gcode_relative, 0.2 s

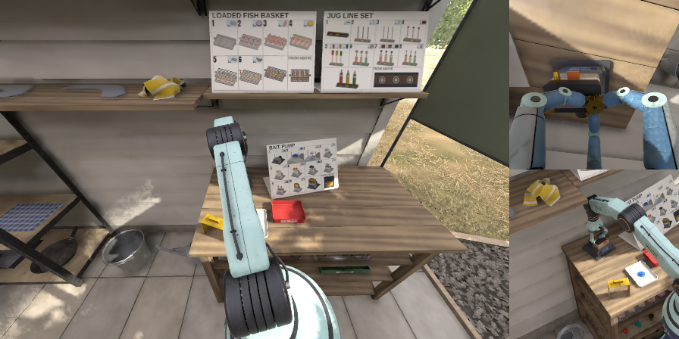R 102 -648 124, 0 0 -100, 95 -31 0, 29, tips 0 -23 132, 20 11 133, -19 11 132. Base. Head -90 38. Camera -26 123 718, 0 -79 -61, -100 0 0

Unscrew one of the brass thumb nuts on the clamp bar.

G91 G1 X0.0 Y-0.1 Z0.3 A-0.1 B-0.1 C-23.7 S29.6
M100 (middle) -1.0 0.4 1.2
